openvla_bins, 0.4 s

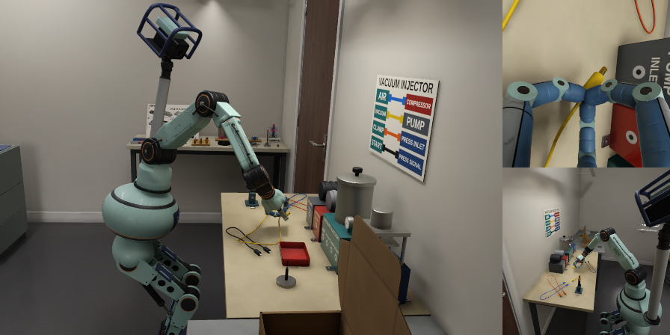R 129 189 1605, 44 61 66, 90 -22 -39, 1, tips 0 -9 133, 5 3 130, -8 6 133. Base. Camera 1439, 4 -97 -25

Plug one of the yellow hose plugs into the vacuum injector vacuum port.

138 143 62 128 185 142 0 128 130 127 126 126 126 130 127 127 128 128 128
